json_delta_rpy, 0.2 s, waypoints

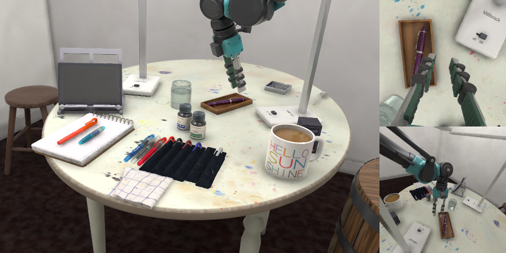R 519 487 97, 22 -30 -93, -82 -57 -1, 27. Camera -484 476 432, 89 13 -44, 17 -98 5

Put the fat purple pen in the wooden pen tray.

{"arm": {"position": {"x": -23.1, "y": -13.8, "z": 13.6}, "grip": 0.43}}
